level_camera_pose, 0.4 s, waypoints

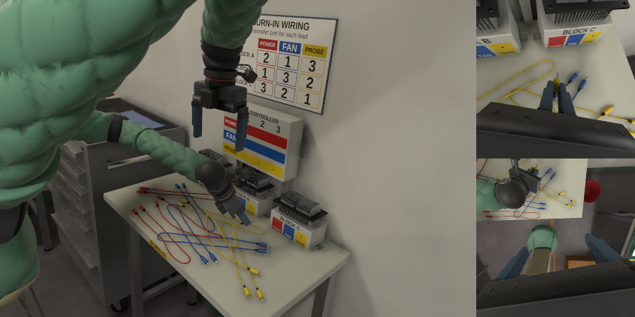R -29 257 716, 0 100 0, 81 0 -59, 110. L 62 604 926, 54 82 18, 32 -1 -95, 11. Base. Camera 1476, 2 39 92, 100 -6 0
R493564429500600500581500441110 L515651481554582518532499405011 B500500500

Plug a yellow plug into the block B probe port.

L511654501544582536564500423000
